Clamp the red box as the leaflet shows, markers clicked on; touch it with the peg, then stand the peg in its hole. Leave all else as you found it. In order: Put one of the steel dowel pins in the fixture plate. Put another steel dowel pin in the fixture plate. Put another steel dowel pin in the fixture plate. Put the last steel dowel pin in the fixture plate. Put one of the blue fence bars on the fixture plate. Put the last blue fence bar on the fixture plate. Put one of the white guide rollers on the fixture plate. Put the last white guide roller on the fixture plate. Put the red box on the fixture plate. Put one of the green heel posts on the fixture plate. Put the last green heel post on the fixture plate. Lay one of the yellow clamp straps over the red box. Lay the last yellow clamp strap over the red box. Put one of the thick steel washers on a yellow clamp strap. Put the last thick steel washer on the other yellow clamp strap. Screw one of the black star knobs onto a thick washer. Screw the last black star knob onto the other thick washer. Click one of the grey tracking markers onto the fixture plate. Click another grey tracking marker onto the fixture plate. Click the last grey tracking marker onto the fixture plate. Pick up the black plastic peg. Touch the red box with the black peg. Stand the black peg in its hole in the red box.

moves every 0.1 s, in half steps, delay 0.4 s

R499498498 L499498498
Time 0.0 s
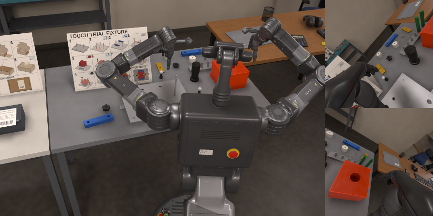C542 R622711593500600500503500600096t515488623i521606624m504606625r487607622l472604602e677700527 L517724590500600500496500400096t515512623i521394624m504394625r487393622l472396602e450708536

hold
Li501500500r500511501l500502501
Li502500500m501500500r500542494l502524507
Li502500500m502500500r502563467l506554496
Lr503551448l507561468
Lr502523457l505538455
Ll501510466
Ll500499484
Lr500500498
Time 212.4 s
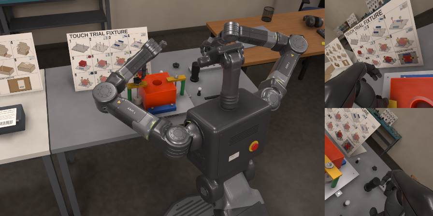C542 R566718589500600500447500585040t515509616i515584616m506544574r491540566l478539559e658686566 L480729564501600500577500436055t515487624i524418625m506418625r490460566l479461559e453701485

hold
hold
hold
hold
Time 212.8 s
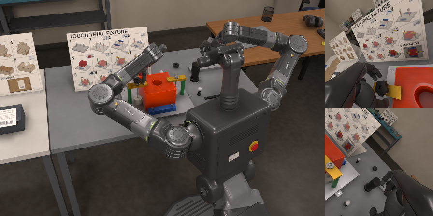C542 R566718589500600500447500584040t515509616i515584616m506544574r491540566l478539559e658686566 L479730557500600501580500440055t515488624i524418625m506418625r490460566l479461559e451698480

Lt500494500i500505500m500505500
hold
Li500505500m500505500
Lt500496500i500505500m500505500
Li500505500m500505500
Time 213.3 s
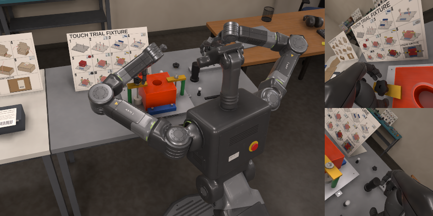C542 R566718589500600500447500585040t515509616i515584616m506544574r490540566l478539559e657686566 L479730557501600500580500440054t515487624i524419625m506419625r490460566l479461559e451697481

Lt500497500i500505500m500505500
Lt500497500i500505500m500505500
L501498497t500497500i500501500m500505500
L501498497t499496501m501500500
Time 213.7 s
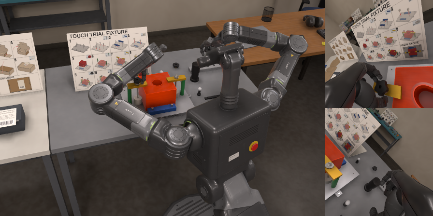C542 R566718589500600500447500585040t515509616i515584616m506544574r491540566l478539559e657686566 L479730557501600500580500440042t515482624i524425625m506425625r490460566l479461559e451697481

Lt500494499i499505499m500503499
Lt501481495i499512497m500510496r500500497l500499498
Lt503470489i498518495m499517493l501500497
Lt503468488i498519494m499518493r500500497l501500497
Lt504467488i498520494m499518493r500500497l501500498
L501496497500520500500r500500497l500500498
L501498497500554500500i497520495r500500497l500500498
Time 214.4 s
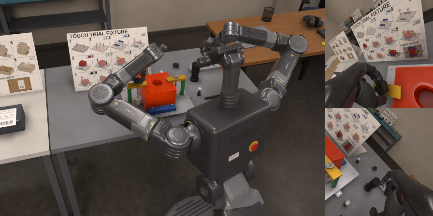C542 R566718589500600500447500584040t515509616i515584616m506544574r491540566l478539559e657686566 L479730557501600500580500440032t515476624i524429625m506430625r490460564l479461557e451697481

L501498497500582500500r500500497l500500498
L501498497500594500500
L503498497502596499500t501467488m501516494r500499497l500499498e474528446
L504498498502596499500
L505498498500596500500
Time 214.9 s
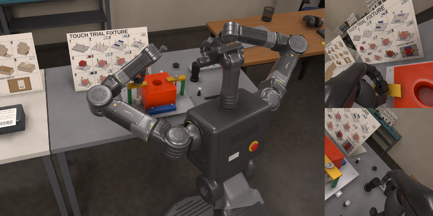C542 R566718589500600500447500584040t515509616i515584616m506544574r491540566l478539559e658686566 L479730557500600500565500424032t516476624i524429625m505431625r490460560l479461554e447700475

L505498498500598500500t498468488i499521494r500499499l500499499
L507498495499598498500
L507498495499598498500
L508498494500584500500t495468488r500499499l500499499e512512532
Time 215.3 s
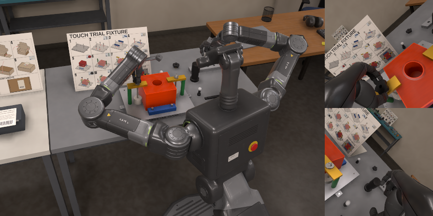C542 R566718589500600500447500585040t515509616i515584616m506544574r491540566l478539559e657687566 L479730557500600500514500401031t519476624i523428626m505431625r490459557l479460552e444704467

L508498494500564500500
L508498492499546498500t491468488r499499499
L508498492497536499500
L501498497500498500500t489468488
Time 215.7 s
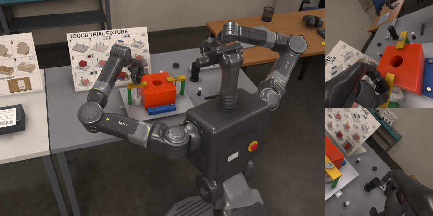C542 R566718589500600500447500585040t515509616i515584616m506544574r491540566l478539559e658686566 L478730557500600500445500417031t522476624i524428626m505433625r490459557l478459551e444710470

hold
Lt487467488r500499500
L501498497
hold
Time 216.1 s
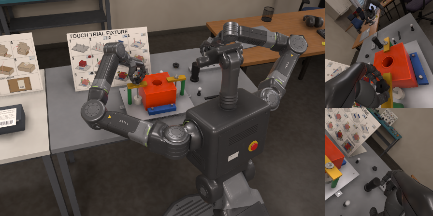C542 R566718589500600500447500585040t515509616i515584616m506544574r491540566l478539559e658686565 L479730558500600501425501434030t524476624i524429626m504433625r490458556l478458551e445710473

Lt488468487
Rt500499501i500502502m500500502 L501498497500504500500
Rt501494505i502508506m499502516 Lt487468487
Rt501487508i504515508m498516537
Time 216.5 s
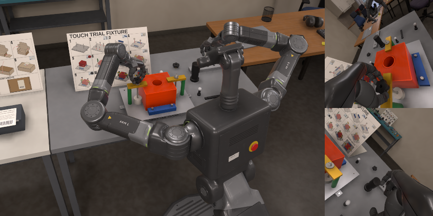C542 R566718589500600500447500585040t515509616i515584616m506544574r491540566l478539559e658686565 L479730557500600501430501428031t521476624i525429626m505432625r490457556l478458551e445711472

Rt496483506i505517505m499548546 Lt486468487i497520494
Rt497486502i506509502m501558532
Rt501493500i505504500m502542512
Rt502496500i503502500m502521501
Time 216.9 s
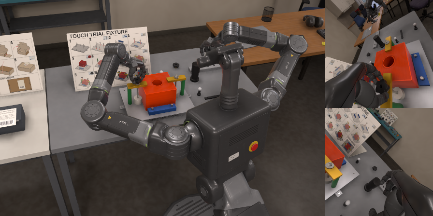C542 R566718589500600500447500585053t516502621i517594623m505546593r491540566l478539559e657686566 L479730557500600502430501428031t521476624i525429626m505432625r490457556l478458551e445711472

hold
Rm500504500
Rt500504501i500499500m500499500 Lt491470489i497518495m501514495
R489504516500496500500t500509502i500494501m500492500 L501496497t494487497i499508498m501506498
